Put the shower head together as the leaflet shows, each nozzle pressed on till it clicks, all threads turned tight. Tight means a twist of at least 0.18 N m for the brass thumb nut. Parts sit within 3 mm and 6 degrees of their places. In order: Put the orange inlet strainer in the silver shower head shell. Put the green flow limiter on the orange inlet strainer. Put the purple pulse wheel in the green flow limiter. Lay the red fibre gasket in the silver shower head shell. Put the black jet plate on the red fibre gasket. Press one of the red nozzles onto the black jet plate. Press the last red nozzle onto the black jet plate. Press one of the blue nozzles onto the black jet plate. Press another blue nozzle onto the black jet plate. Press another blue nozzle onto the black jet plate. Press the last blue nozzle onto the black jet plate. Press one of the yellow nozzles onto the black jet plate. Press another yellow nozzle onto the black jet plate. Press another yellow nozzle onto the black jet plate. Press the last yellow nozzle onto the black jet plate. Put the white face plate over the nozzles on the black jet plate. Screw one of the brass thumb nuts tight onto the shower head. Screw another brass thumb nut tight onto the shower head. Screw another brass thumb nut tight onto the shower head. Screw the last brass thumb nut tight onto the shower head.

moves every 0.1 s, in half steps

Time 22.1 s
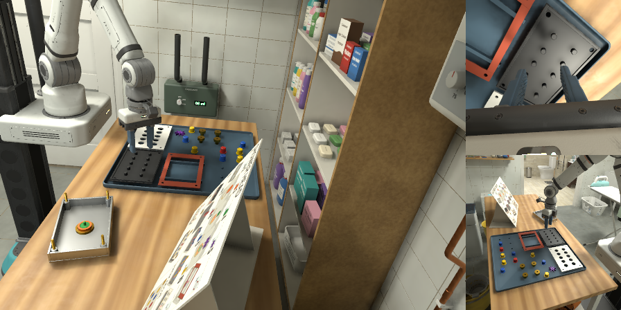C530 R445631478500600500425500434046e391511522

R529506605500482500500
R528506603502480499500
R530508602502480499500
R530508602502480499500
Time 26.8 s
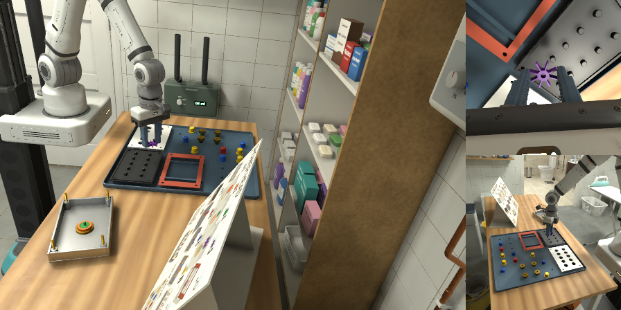C530 R447635489501600501430501429037e393510525

R471496395498520501500
R471496395498522501500
R471496395498522501500
R470496398500520500500
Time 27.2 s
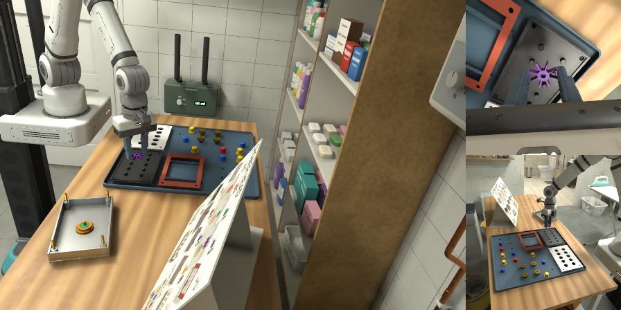C530 R441634467500600501420500440037e392513515

R471498395500520500500
R471500395498520501500
R471500395498520501500
R472498397498520501500
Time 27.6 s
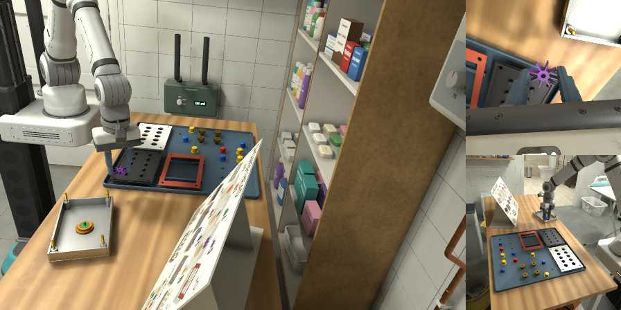C530 R435634445500600501412500453037e391519503

R469500396500520500500
R469502396500520500500
R470504398499520498500
R473504403497520499500
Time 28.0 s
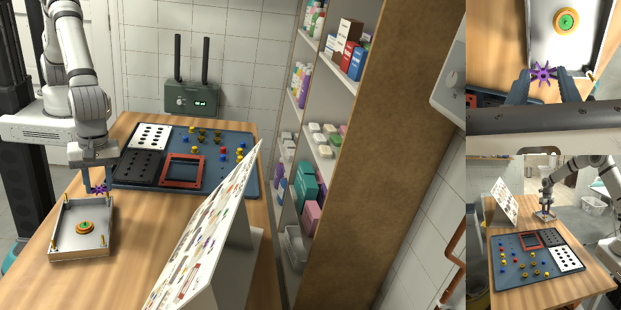C530 R429634423501600501406501466037e389527491

R476508417498516501500
R482512435498512501500
R490510462500508500500
hold
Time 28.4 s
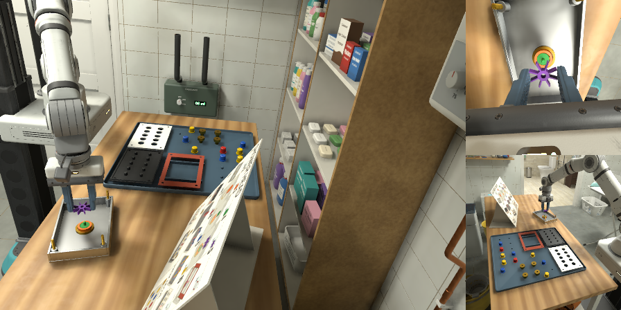C530 R425636408500600501403501475037e389535482

hold
hold
R501518502498500501500
R501534502
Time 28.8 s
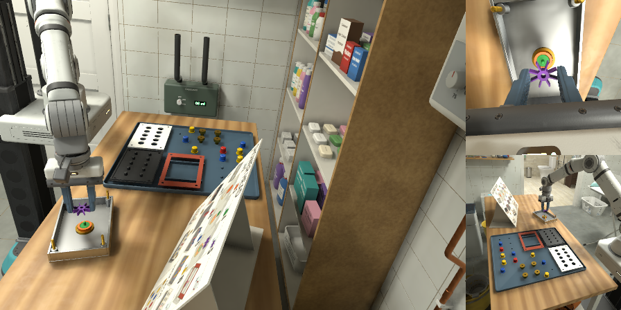C530 R425637409500600500403500476037e389535482

R501540502
R500534500
R500528500
R500522500
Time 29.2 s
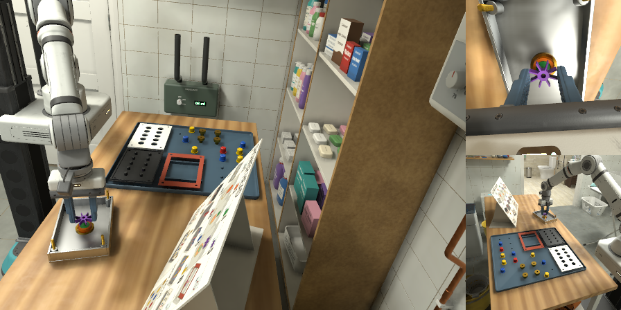C530 R425645409500600500403500476037e390538480

R500516500
R500512500
R500508500
hold
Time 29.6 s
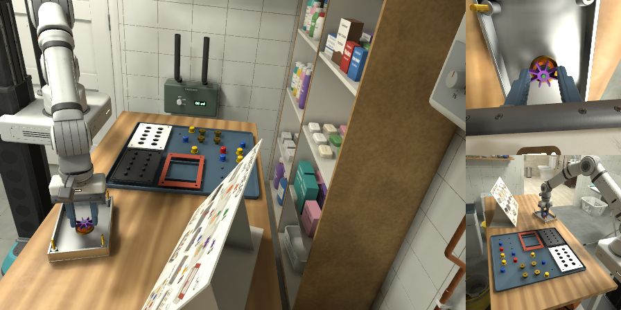C530 R425648409500600500403500476037e390539479

hold
R500502500500500500510
R500502500500500500507
hold
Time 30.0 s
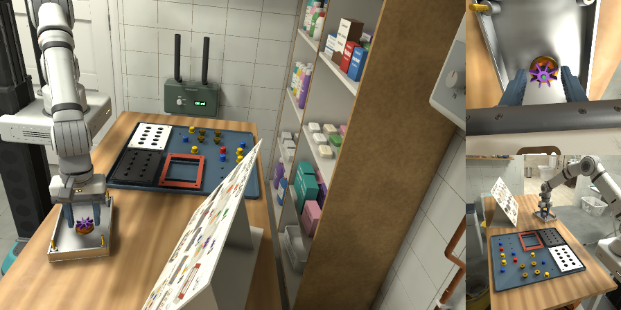C530 R425648409500600500403500476045e390539479

hold
R500498500
hold
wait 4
R499466510
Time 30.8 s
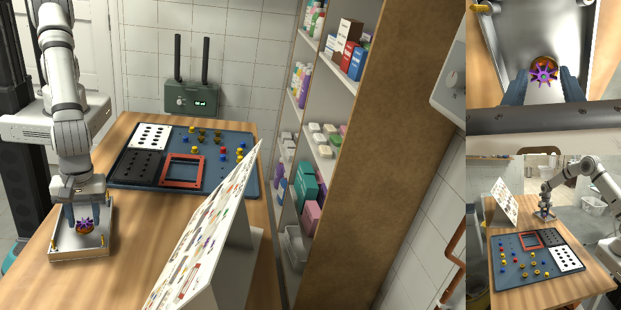C530 R425647409500600500403500476044e390539479

R503436521500502500500
R523432549500504500500
R547454575500508500500
R565472587500508500500
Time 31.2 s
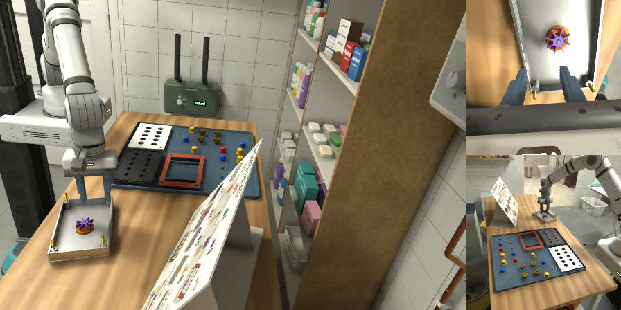C530 R431635420500600500402500480044e391530488

R572482588500508500500
R576490586502508499500
R577496585502510499500
R579498584500510500500
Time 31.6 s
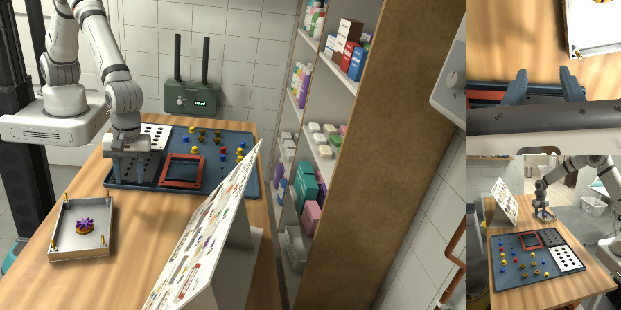C530 R447633439500600500401500486044e397525498

R581500583500508500500
R580504581502508499500
R582506580502508499500
R583508579500510500500
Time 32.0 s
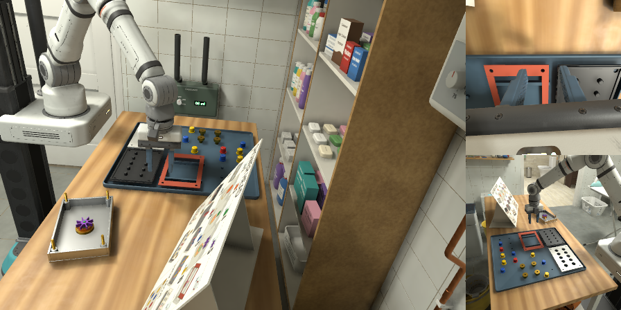C530 R464634456500600500400500492044e405525506

R585510578500510500500
R585514574500508500500
R584516568502508499500
R575518552502506499500
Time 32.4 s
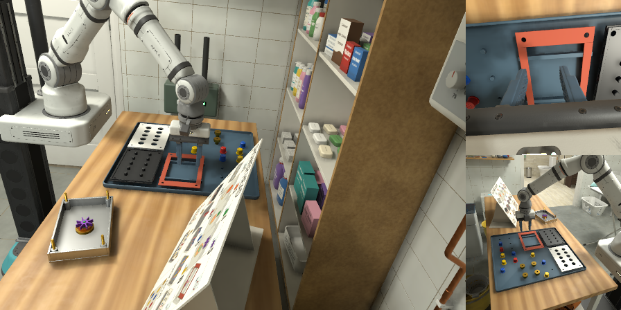C530 R482637471500600500400500499044e415528513

R562518536502506499500
R536512519
R513504507
R499500498499500498500
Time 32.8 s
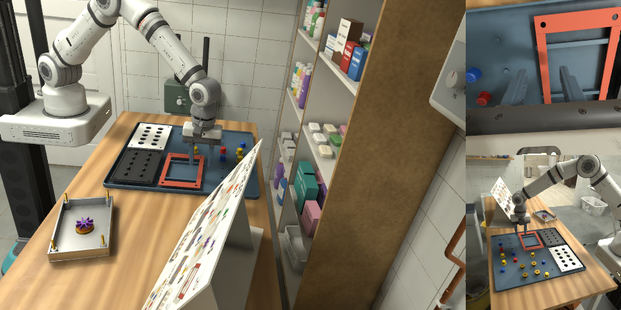C530 R489639475500600500400500501044e420532514

hold
hold
R500524500500498500482
R500544500
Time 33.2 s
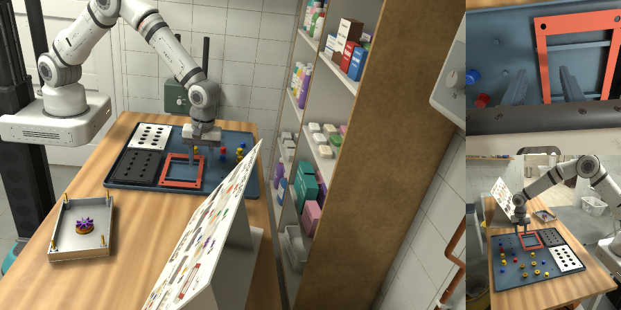C530 R489643475500600500400500500040e420533514

R500548500
R500534500
R498522501
R500514500
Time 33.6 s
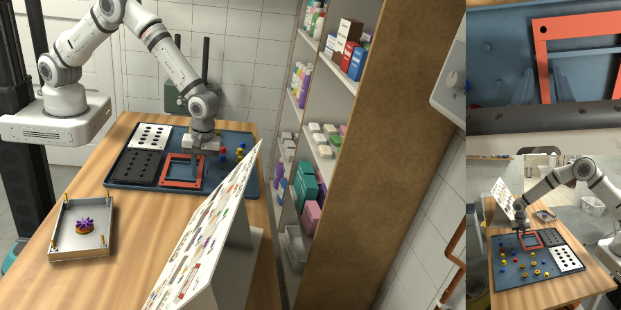C530 R489650475500600500400500500026e423536512

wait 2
R500500500
hold
R500500500500500500484
hold
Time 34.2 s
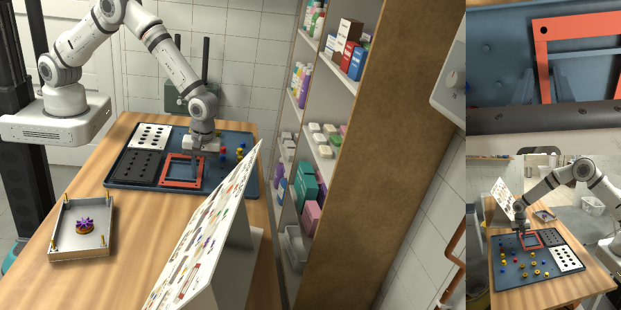C530 R489650475500600500400500500026e423537512

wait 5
R500500500500500500496
hold
hold
hold
hold
